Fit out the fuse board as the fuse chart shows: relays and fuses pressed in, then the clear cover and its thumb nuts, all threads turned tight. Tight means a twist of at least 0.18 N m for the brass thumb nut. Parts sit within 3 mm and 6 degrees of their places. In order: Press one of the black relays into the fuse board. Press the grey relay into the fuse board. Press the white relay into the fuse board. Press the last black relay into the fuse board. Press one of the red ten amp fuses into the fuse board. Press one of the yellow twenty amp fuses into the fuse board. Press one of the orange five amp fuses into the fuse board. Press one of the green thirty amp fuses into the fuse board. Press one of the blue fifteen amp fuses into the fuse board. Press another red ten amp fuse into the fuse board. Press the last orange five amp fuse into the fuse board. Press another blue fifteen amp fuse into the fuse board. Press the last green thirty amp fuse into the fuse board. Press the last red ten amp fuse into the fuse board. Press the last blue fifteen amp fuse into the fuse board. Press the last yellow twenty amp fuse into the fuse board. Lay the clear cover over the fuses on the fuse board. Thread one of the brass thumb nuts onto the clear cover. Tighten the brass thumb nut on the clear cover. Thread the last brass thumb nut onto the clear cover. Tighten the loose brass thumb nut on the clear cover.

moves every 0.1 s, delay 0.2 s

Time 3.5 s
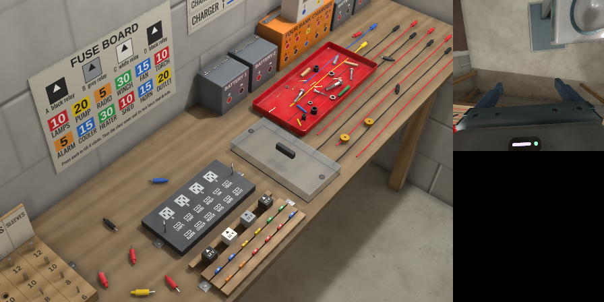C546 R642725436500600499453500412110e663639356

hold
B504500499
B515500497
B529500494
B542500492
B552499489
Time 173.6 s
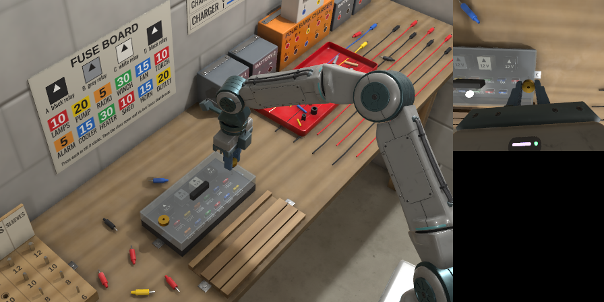C546 R504770496500600500557500582025e576677459

R500503500500557500500
R500503500500557500500
R500503500499557501500
R500503500499557501500
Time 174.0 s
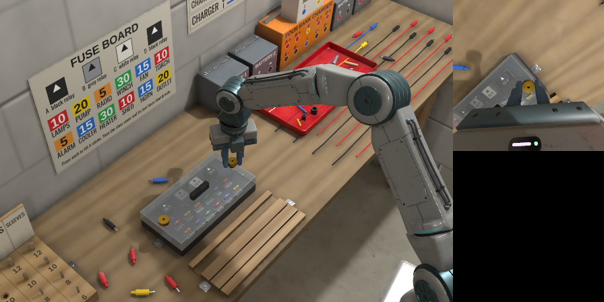C546 R504770496500600500599500515025e572674454

R499503500500558500500
R499503500500558500500
R499503500500557500500
R499503500499557500500
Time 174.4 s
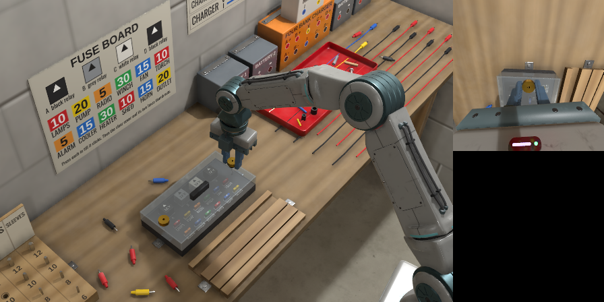C546 R504770496500600500578500437025e567672449

R499503500499557500500
R499503500500557500500
R499503500500557500500
R499503499499557500500
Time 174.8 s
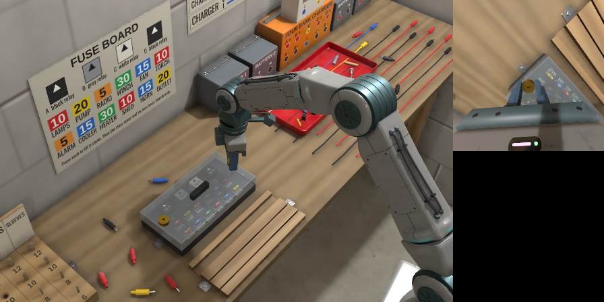C546 R504770496500600500506500400025e562671444

R499503499500557500500
R499503499500557500500
R499503499499557501500
R499503499499557501500
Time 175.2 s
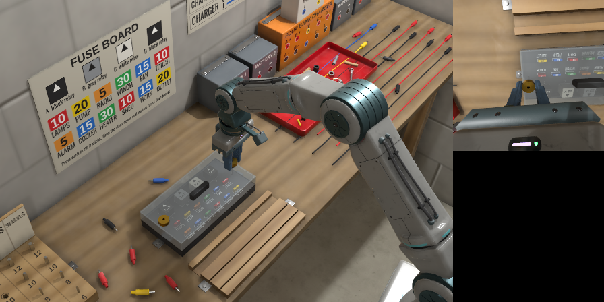C546 R504770496500600501430501428025e557670439

R499503499499557500500
R499502499499557500500
R499502499500557500500
R499502499500558500500
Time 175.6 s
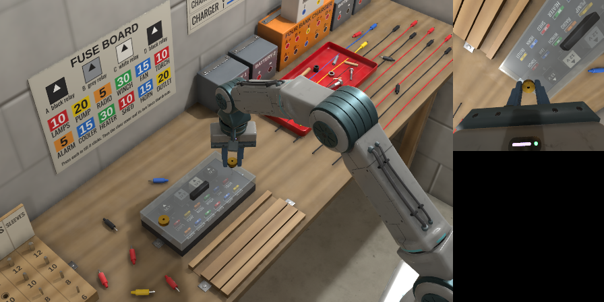C546 R504770496500600500400500503025e552671434

R499502499500558500500
R499502499499557500500
R499502499499557501500
R499502499500557500500
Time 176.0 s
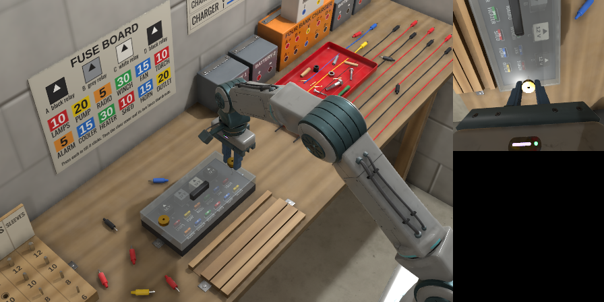C546 R504770496501600500435500576025e546672430

R499502499500557500500
R499502499500557500500
R499502499500557500500
R499502499499557500500
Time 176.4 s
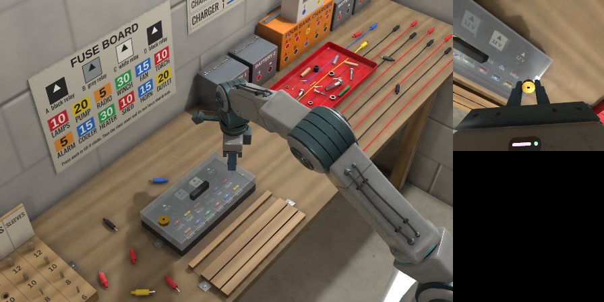C546 R504770496500600500513500599025e541675426

R499502499499554500500
R499502499500541500500
R499502499500527500500
R500503499500520500500e491508494
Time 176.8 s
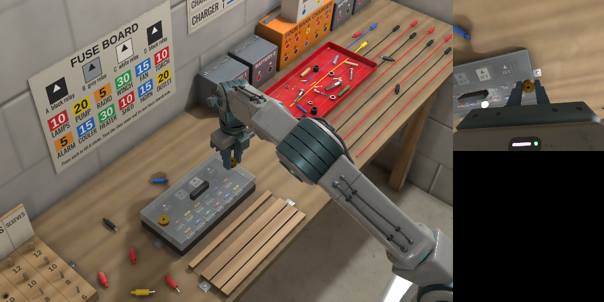C546 R504770497500600500579500561025e536678422

R500503499499519500500e480521486
R501504499499519500500e467539479
R502505499499518499500e459560475
R500503499500512499500e467557480
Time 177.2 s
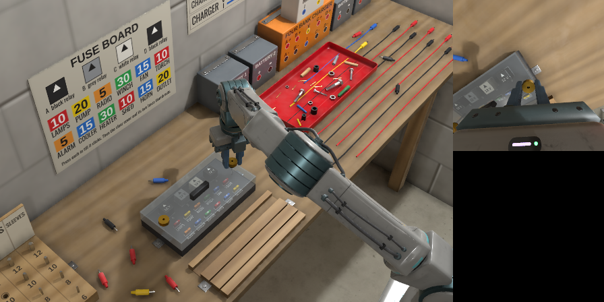C546 R504770496499600499594501535025e532683418

R499503499501505499500
hold
hold
R499503500500500499514
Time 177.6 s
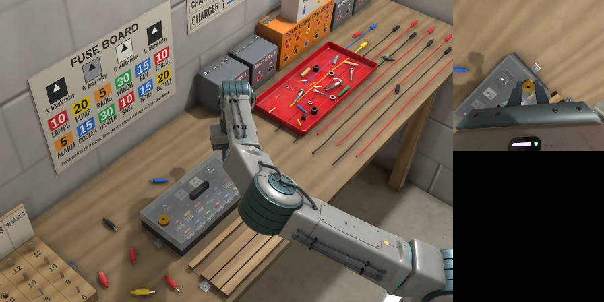C546 R504770496499600500598501521024e520701411

hold
hold
hold
R501499499500495500500
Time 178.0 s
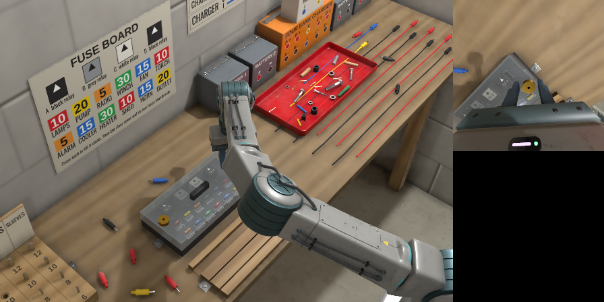C546 R504770496500600500598500521038e520702411

R500500500500475500500e501497500
R500500500500455501500
R500499500500445501500
R501499500500444500500e505489503
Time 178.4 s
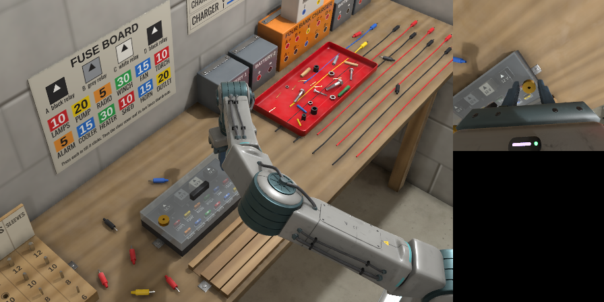C546 R504770496500600500590500544038e520701411

R500500500500444500500
R500500500500444500500
R501499500500443500500e507488503
R500499500501443500500
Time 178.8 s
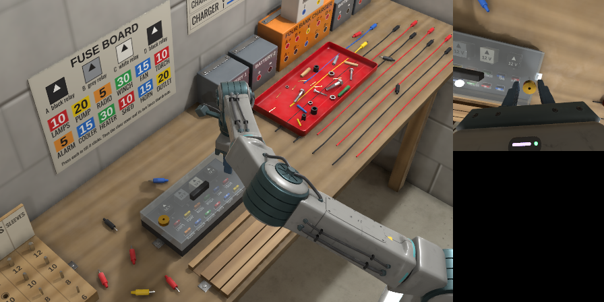C546 R504771496500600499529500596038e522696412

R499500500500444500500
R500500500500444500500e508488506
R501500501500444500500
R500500500500443500500
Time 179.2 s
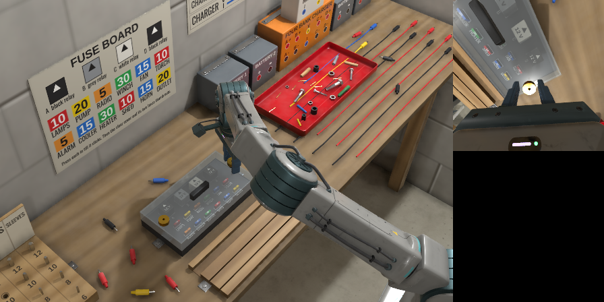C546 R504770496500600500449500586038e525690414

R500499500500443500500e510488506
R500499500500444500500
R499500499500444500500
R500499500500444500500e510489507
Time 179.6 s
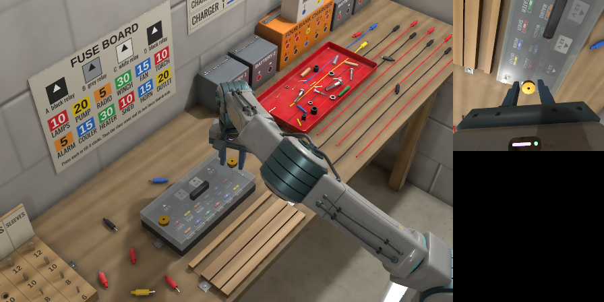C546 R504770496500600500402500519038e530685417

R501500500500444500500
R500500500500444500500
R500499500500443500500e512491509
R500499501500443500500
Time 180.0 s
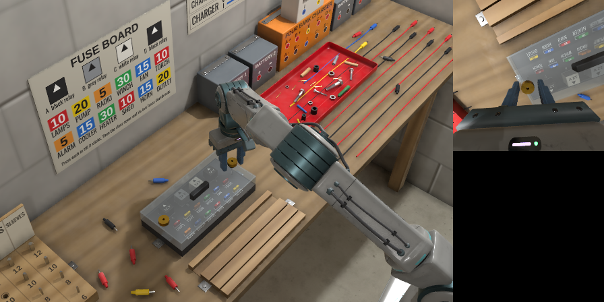C546 R504771496500600500419500441038e534680420

R500500500500444500500
R500500500500444500500
R500500500501444500500e511492508
R500500500501444500500
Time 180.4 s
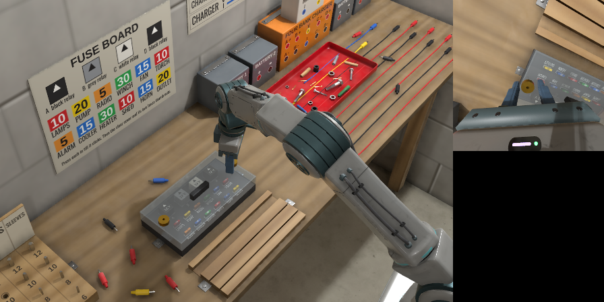C546 R504770496500600500489500401038e540676424

R500499500500444500500
R501499500500444500500e512495510
R500500501500444500500
R500500500500443500500
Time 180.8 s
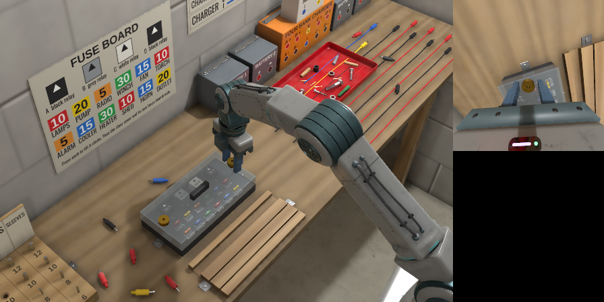C546 R504770496500600500566500425038e545673428

R500499500500443500500
R501499500500444500500e511496509
R500500500500444500500
R500501500500447500500e522497519
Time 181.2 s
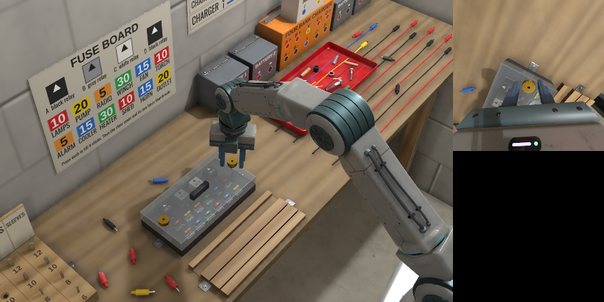C546 R504770496500600500600500499038e550672433

R501501500500458500500e532499528
R501500501500468501500e538503535
R500500500500473501500e541509539
R499499500500475500500e542517542
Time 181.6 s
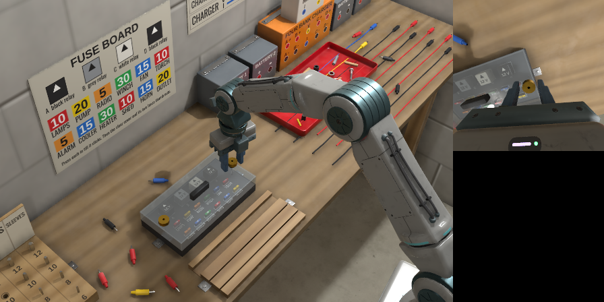C546 R504771496501600500577500564038e559671441

R499498500500483500500e530515530
R499498501500493501500
hold
hold
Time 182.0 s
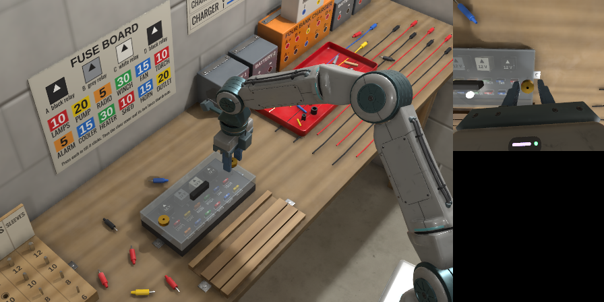C546 R504770497500600500555500584038e574676457

R500500499500500500462
hold
hold
hold
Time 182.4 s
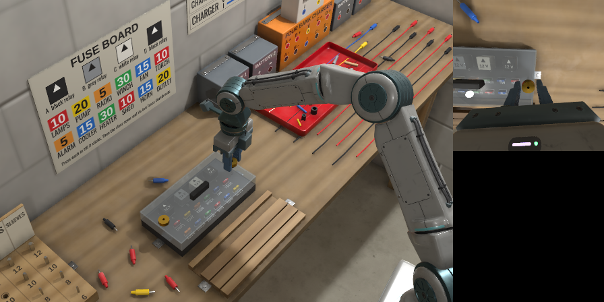C546 R504770496500600500555500584024e575676457

R500500500500502500500
R500500500500519500500
R500500500500540500500
R500500500500552500500
R500500500499555500500
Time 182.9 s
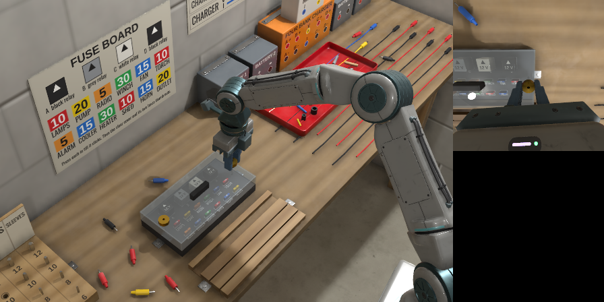C546 R504770496500600500563500577024e574676456

R500500500499556500500
R499500500500556500500
R499500500500556501500
R499500500500556501500
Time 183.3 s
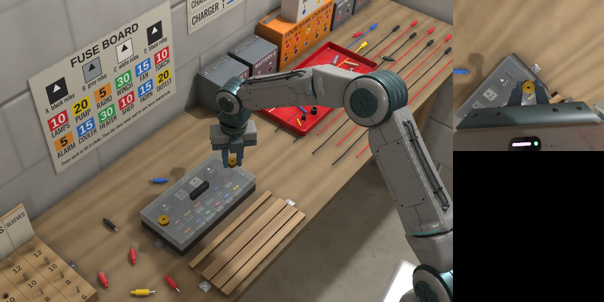C546 R504770496500600500600500509024e569673452

R500500500500555500500
R500500500500555500500
R500500500500556500500
R500501500500556501500
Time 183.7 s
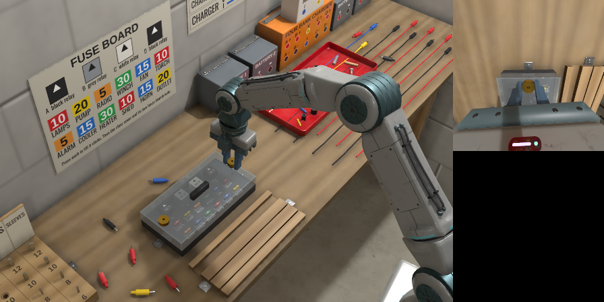C546 R504770496500600500575500434024e565671447

R500501500500556500500
R500501499500555500500
R500501499500555500500
R500501499499556500500
